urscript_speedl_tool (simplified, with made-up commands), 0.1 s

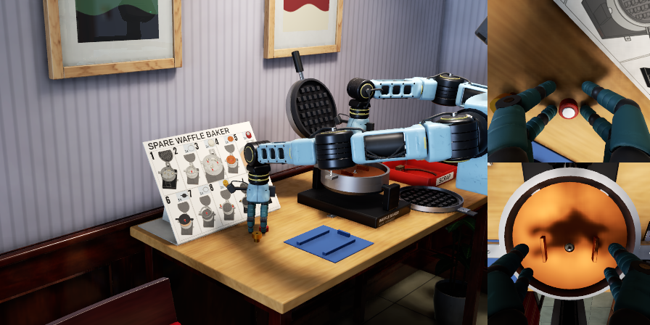R 363 496 1764, 0 100 -1, 70 1 71, 101, tips 19 -58 131, 19 58 131, -19 58 131, -19 -59 132. L 48 648 1572, 0 100 0, 9 0 100, 32, tips 19 24 131, 19 -24 131, -19 -24 131, -19 24 131. Base. Camera 664, 0 28 96, 100 -1 0

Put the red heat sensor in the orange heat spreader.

right: speedl(in_tool([-0.003, 0.034, -0.052, 0.00, -0.01, -0.17]), a=5)
right: rq_move(33)
right: set_thumb([0.000, 0.060, 0.000])
right: set_index([0.000, -0.059, -0.001])
right: set_middle([0.000, -0.064, 0.000])
right: set_ring([0.000, 0.054, 0.000])
left: speedl(in_tool([0.000, 0.000, 0.000, 0.00, 0.00, 0.00]), a=5)
left: rq_move(185)
left: set_thumb([0.000, -0.025, -0.006])
left: set_index([0.000, 0.027, 0.000])
left: set_middle([0.000, 0.027, 0.000])
left: set_ring([0.000, -0.029, 0.002])
set_base([0.000, 0.000, 0.00])
